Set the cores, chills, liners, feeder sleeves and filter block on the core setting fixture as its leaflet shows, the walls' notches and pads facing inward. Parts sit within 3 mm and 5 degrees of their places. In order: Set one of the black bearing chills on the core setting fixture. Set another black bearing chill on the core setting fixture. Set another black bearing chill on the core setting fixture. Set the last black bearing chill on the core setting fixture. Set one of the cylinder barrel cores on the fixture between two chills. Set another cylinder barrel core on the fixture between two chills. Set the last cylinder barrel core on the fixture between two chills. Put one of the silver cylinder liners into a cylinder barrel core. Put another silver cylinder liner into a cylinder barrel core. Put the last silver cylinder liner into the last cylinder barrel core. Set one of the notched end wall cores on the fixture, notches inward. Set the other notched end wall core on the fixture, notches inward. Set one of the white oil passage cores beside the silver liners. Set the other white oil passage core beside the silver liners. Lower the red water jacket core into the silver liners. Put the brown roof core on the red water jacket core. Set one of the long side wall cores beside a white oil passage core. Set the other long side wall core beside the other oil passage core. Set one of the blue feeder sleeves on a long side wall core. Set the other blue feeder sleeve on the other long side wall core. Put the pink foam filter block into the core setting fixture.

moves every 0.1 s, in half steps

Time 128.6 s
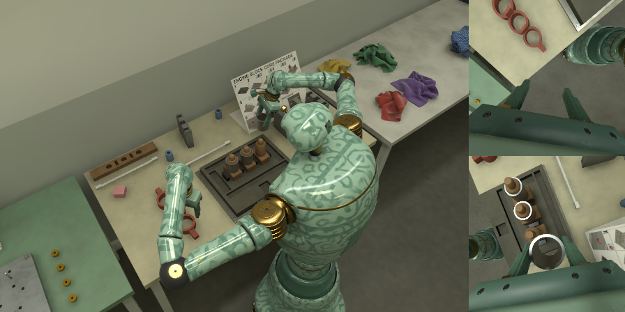C549 R522793556468593485458500591058e611753568 L453780427500600500595500468066e454748358

R488500423500476502500
R494514448500484500500
R497520472498492500500
R498516486498496500500
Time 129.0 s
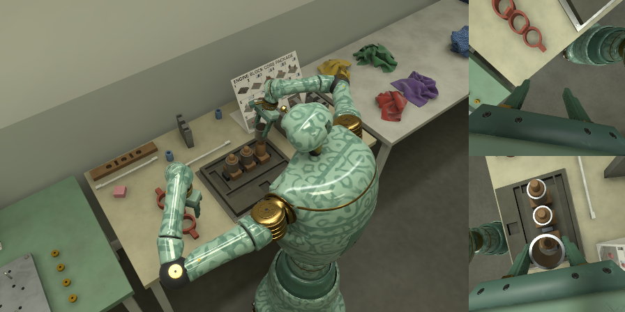C549 R520794541470593481445499584058e606755568 L453780427500600500595500468066e454748358

hold
R502500498
hold
hold
hold
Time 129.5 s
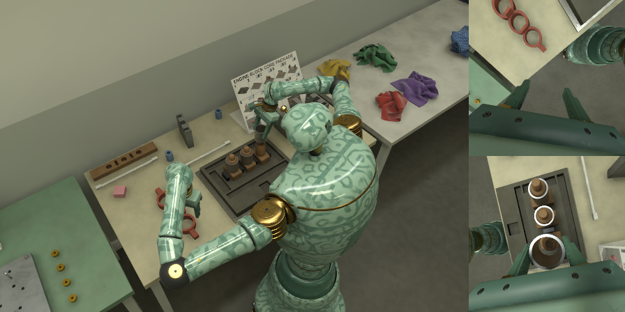C549 R520796540470593480444500583058e606756568 L453780427500600500595500468066e454748358

R500502500
R500508500502500500500
R500518500
R502524500
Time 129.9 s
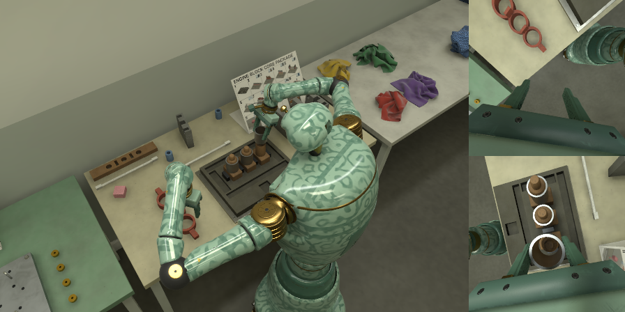C549 R520799540470593481444499583058e606757568 L453780427500600500595500468066e454748358

R502526500
R502524500
R502524500
R502522500
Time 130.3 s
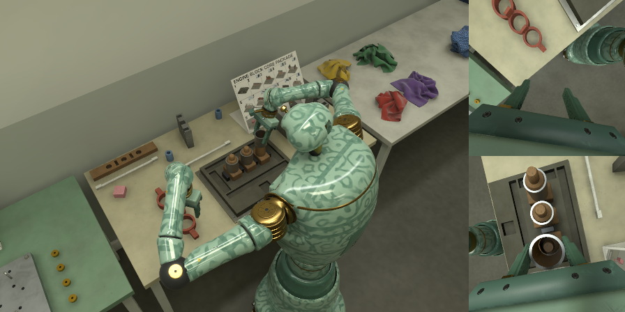C549 R520806541470593481444499583058e607760568 L453780427500600500595500468066e454748358

R502512498
hold
hold
hold
R500512500
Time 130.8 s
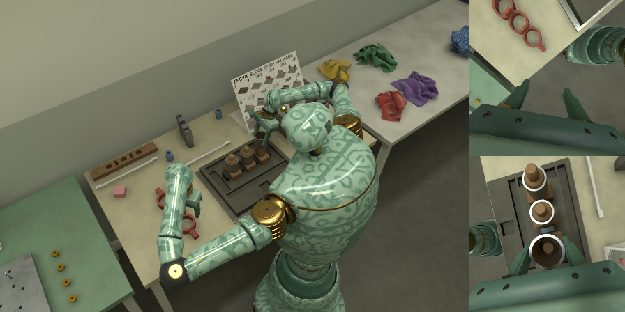C549 R520807540470593481444499583058e607761567 L453780427500600500595500468066e454748358

R500528500
R500538500
R502542500
R502540500
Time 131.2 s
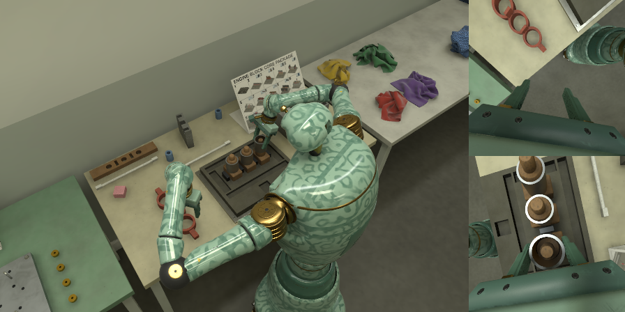C549 R520815541470593481444499583058e607764567 L453780427500600500595500468066e454748358

R502534500
R502528500
R502520500
R500508500
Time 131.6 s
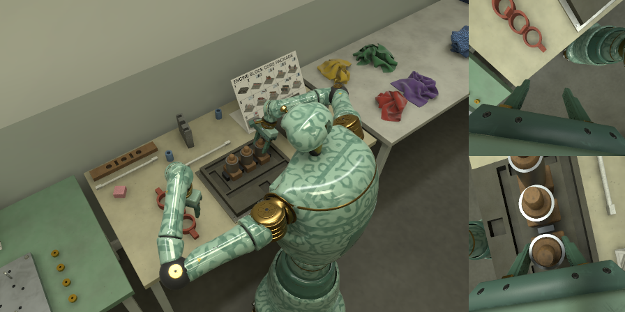C549 R520822541470593481444499583058e607767566 L453780427500600500595500468066e454748358

hold
R502500498
hold
R502502498500500500514
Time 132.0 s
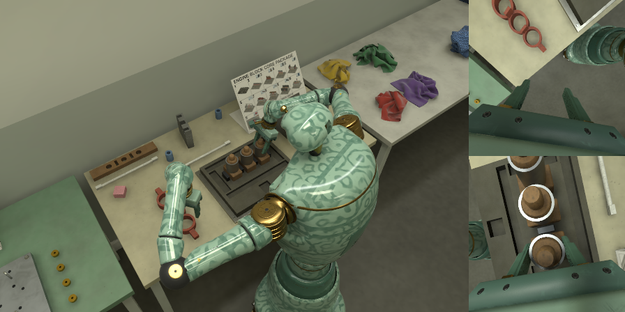C549 R520822541470593481444499583058e607767566 L453780427500600500595500468066e454748358

R500502500500500500508
hold
hold
R502496500
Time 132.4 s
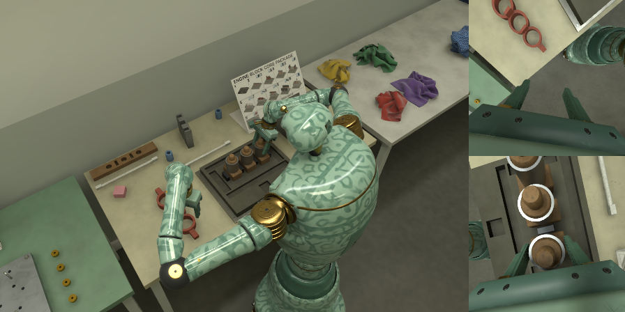C549 R520822541470593481444499583066e607768566 L453780427500600500595500468066e454748358

R502478500
R502458500
R504440503500502498500
R512432513500506496508
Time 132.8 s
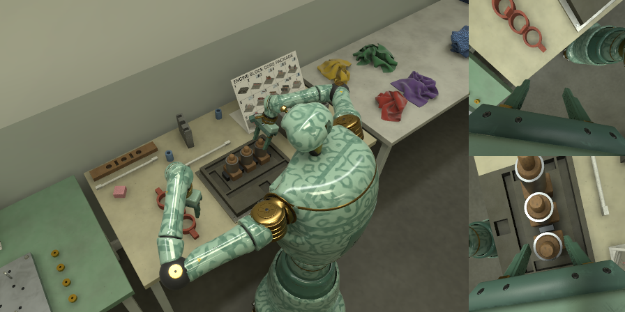C549 R521812541470594481445499584067e608764567 L453780427500600500595500468066e454748358

R531444536497518492500
R554464560495530489500
R568478574494536487500
R572486580496538486500
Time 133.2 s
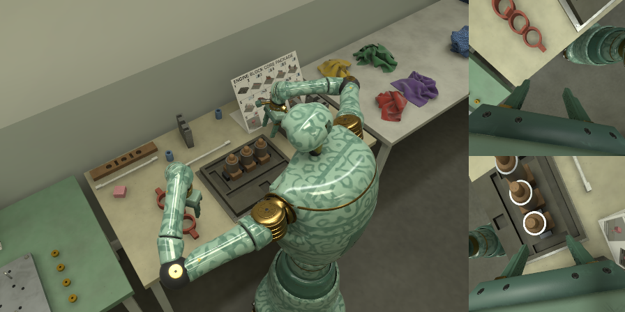C549 R532805555474595484465506594074e617757566 L453780427500600500595500468066e454748358

R573492582496538484500
R573496582496540484500
R573498582498540486500
R573500582498540486500
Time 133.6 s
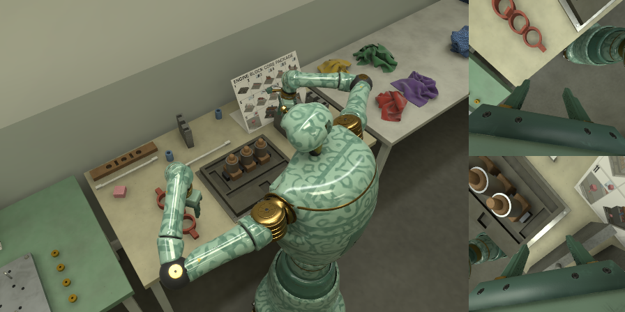C549 R548804572480597488495511599074e629752563 L453780427500600500595500468066e454748358

R573502582500540486500
R573504582501542488500
R573504584501542488500
R575506583501540488500
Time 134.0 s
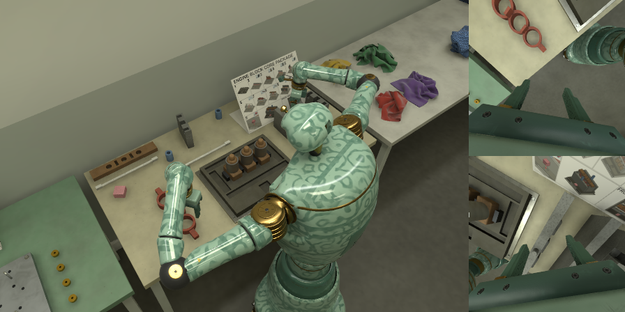C549 R564805590486599493527511596074e635750560 L453780427500600500595500468066e454748358

R572508580502540488500
R572510580502542488500
R573512582503540490500
R573514582505540489500
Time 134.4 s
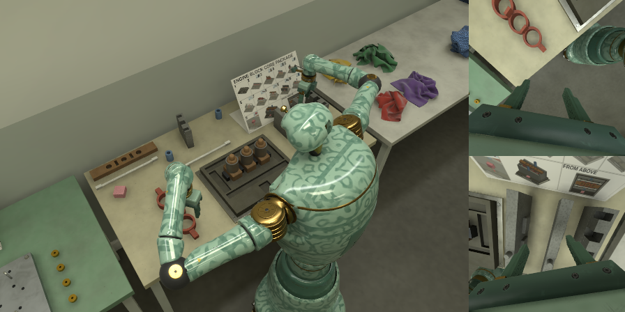C549 R579808608492600496555508583074e636750560 L453780427500600500595500468066e454748358

R573516582505540489500
R570520580505540489500
R563524573507536491500
R554526560507530493500e479502511
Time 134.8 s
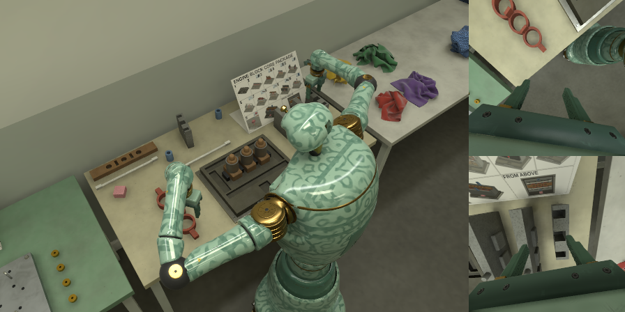C549 R594812624498600500576502565074e633752561 L453780427500600500595500468066e454748358

R540528543505522495500e479504511
R524524527503514496500
R510518513
R503508506502502500500
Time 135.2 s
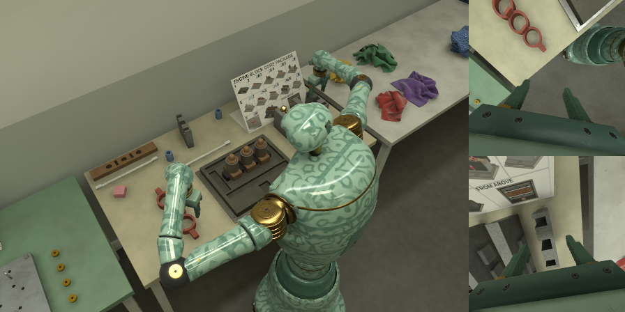C549 R599817629500600502582499557074e629753563 L453780427500600500595500468066e454748358

hold
hold
hold
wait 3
R498500500
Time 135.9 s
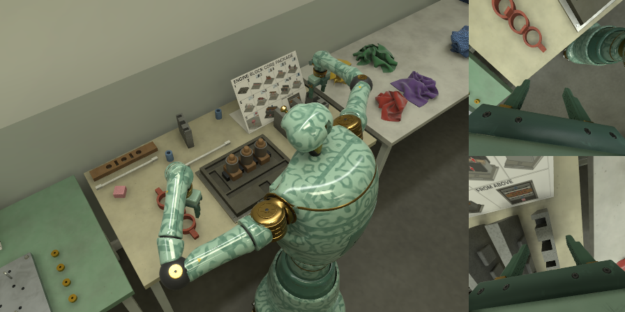C549 R598817630500600502582499557074e629753563 L453780427500600500595500468066e454748358

hold
hold
hold
R500514498498502500500
R500530496498502502500
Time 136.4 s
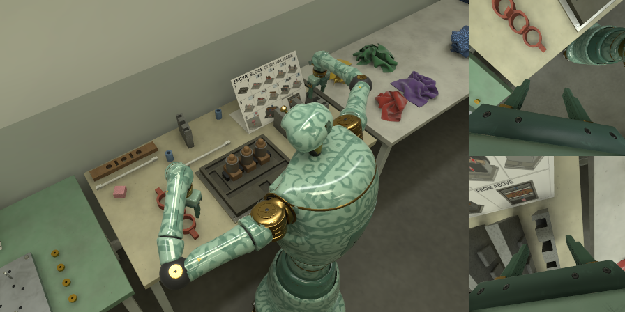C549 R598817630500600502582499557074e628753563 L453780427500600500595500468066e454748358

R500544498
R502550500
R500550500
R500546498
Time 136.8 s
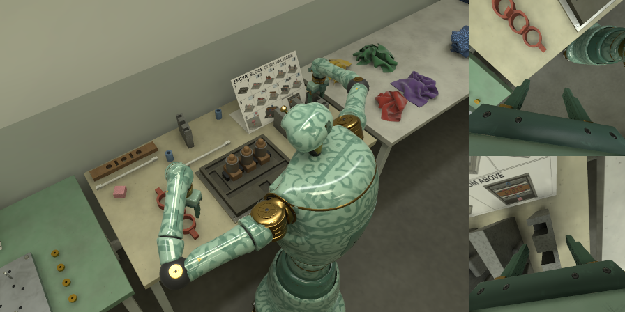C549 R598829629499600501583500556074e626757564 L453780427500600500595500468066e454748358

R500536498
R500526500
R500514500
R502504500
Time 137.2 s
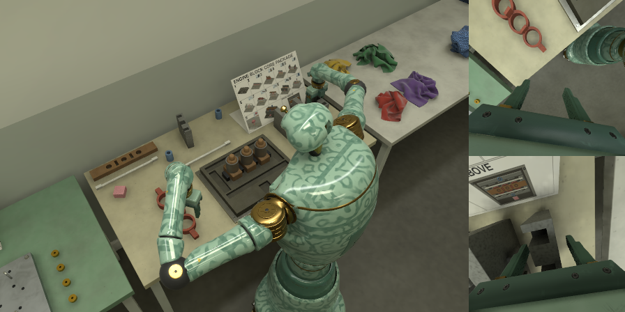C549 R598835629499600501583500556074e624760564 L453780427500600500595500468066e454748358

hold
R502498500500500500460
R500498500500500500460
R500498500500500500460
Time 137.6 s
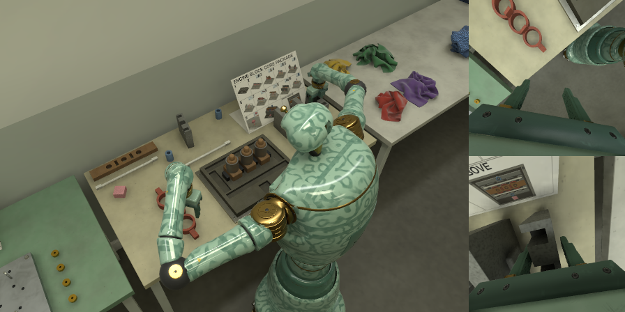C549 R598835629499600501583500556038e624760564 L453780427500600500595500468066e454748358

R500498500500500500485
hold
hold
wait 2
R500478498
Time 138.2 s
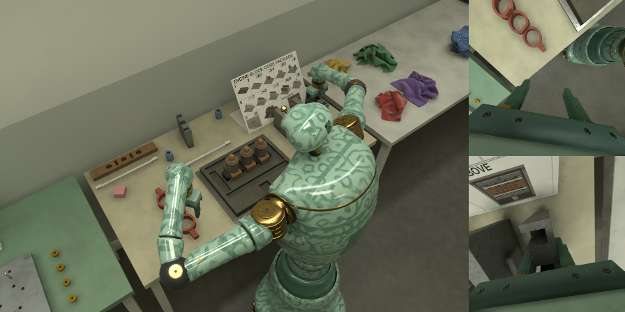C549 R598835629499600501583501556034e624760564 L453780427500600500595500468066e454748358

R500454498
R500426500
R500404498
R495390495500496500500
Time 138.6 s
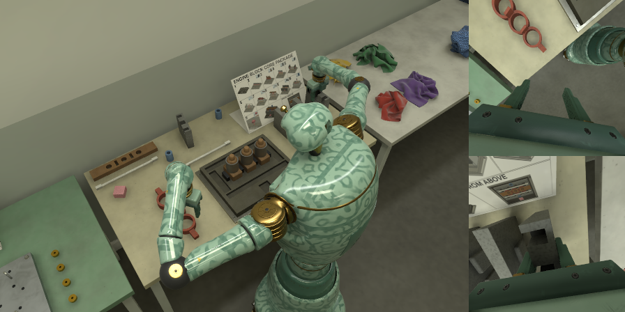C549 R598822629499600501583500556034e628755563 L453780427500600500595500468066e454748358

R486390486500490500500
R466404468500476502500
R447420448498462502500
R433434434498454500500
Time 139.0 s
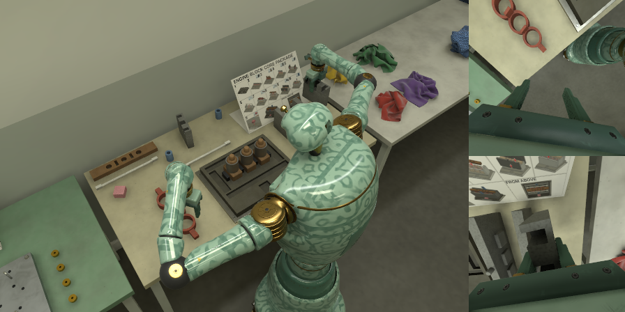C549 R593805624499600501575500567034e632750562 L453780427500600500595500468066e454748358

R427444428500450500500
R424452425498444502500
R424458423498444502500
R422464421498444500500
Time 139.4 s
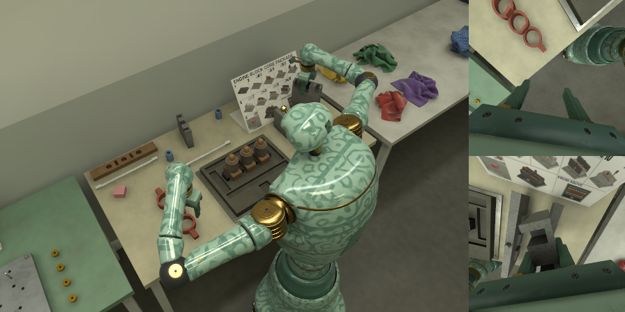C549 R576793607498600500540501592034e633748562 L453780427500600500595500468066e454748358

R420466421498444500500e475492511
R419468419498442502500
R421470419498442500500
R421474417498442500500
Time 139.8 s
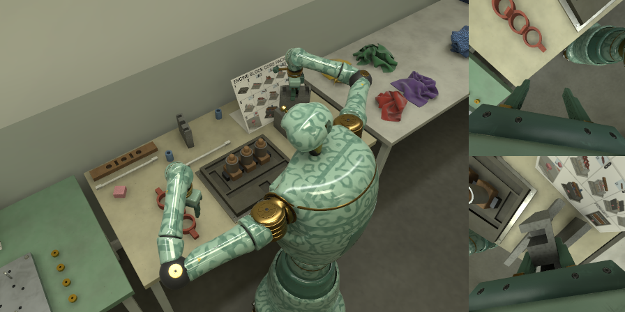C549 R559788590499600499498501600034e626747565 L453780427500600500595500468066e454748358

R419476419500442502500
R419478419500442502500
R421478419498442500500
R421480419498442500500
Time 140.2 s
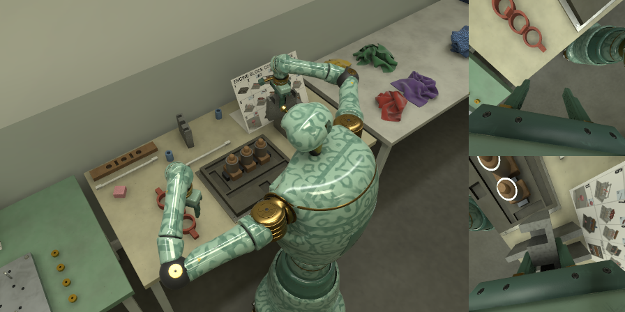C549 R542785573499600498457501590034e613747568 L453780427500600500595500468066e454748358

R421482419500442500500
R423486419500442500500
R424488421498444500500
R424488421498444500500
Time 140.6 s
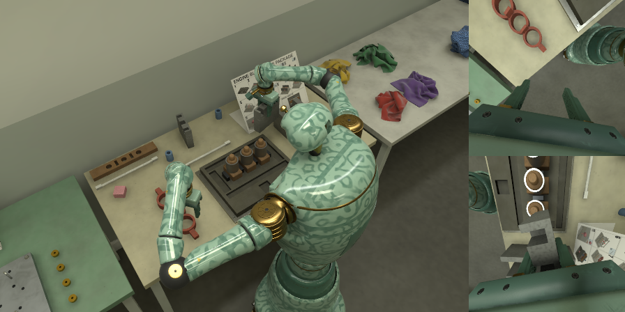C549 R525783555500600497422502563034e594747569 L453780427500600500595500468066e454748358

R422490421500442502500
R421492419500442502500
R424494421500444500500e400514470
R424496421498444500500e403510464
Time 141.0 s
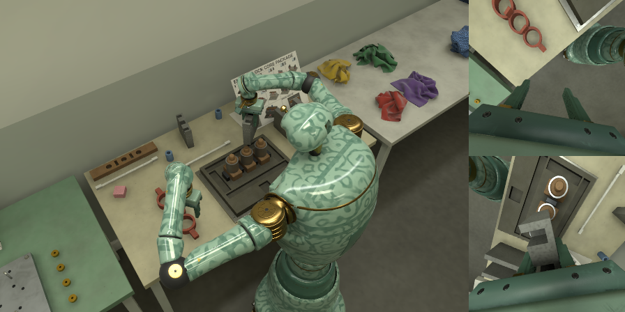C549 R508782538501600497403502525034e572749564 L453780427500600500595500468066e454748358

R424500421498442502500e408502457
R424502421500442502500e409504449
R424506423500444502500e412506442
R424512423500446500500e420510437
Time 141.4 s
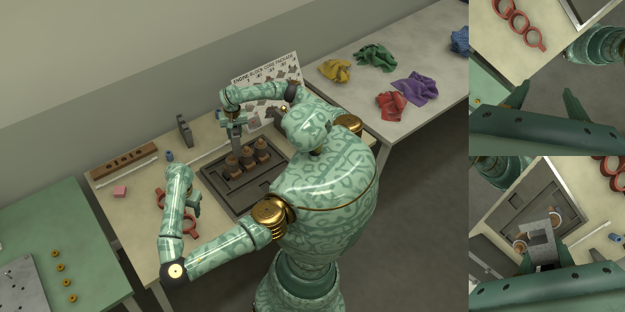C549 R491784521502600497402501481034e552751554 L453780427500600500595500468066e454748358

R426520427500446502500e425520431
R433532434500452502500e437536431
R447548446500460502500e452550435
R468572468500476500500
